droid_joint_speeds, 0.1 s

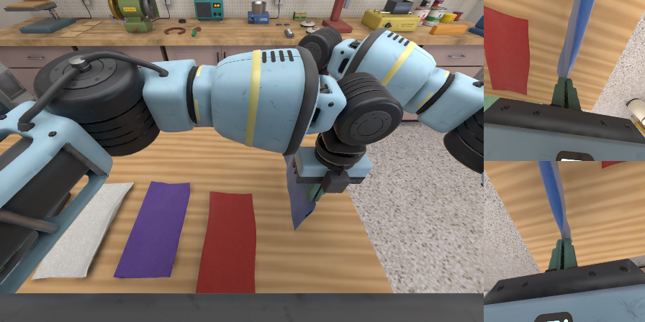R joints 113 25 -84 75 89 -97 -130, 588 -155 1012, -1 -1 -100, 1 100 -1, 3. L joints 121 -11 -92 83 100 -87 93, 379 -149 1011, 0 -1 -100, -1 -100 1, 3. Torso joints 445. Base. Head 0 49. Camera 173 2 1355, 66 0 -75, 0 -100 0

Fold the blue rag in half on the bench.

[0.00, -0.07, -0.01, -0.09, -0.01, 0.00, -0.03, 0.95, -0.01, 0.05, 0.00, 0.02, 0.00, 0.01, -0.03, 0.95, 0.000, -0.199, -0.140, 0.01, 0.00, 0.00]
